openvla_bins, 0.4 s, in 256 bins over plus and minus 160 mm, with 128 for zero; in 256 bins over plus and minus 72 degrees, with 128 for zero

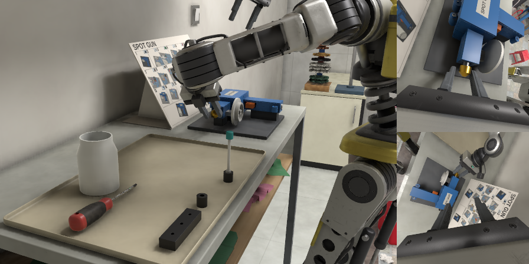R 132 -344 1233, -41 90 13, -85 -33 -40, 54. L 45 -57 1231, 39 63 68, 90 -9 -43, 34. Base. Camera 391, 1 -95 -31

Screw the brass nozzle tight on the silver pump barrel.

128 128 128 128 128 128 125 128 127 129 101 148 68 79 128 128 128
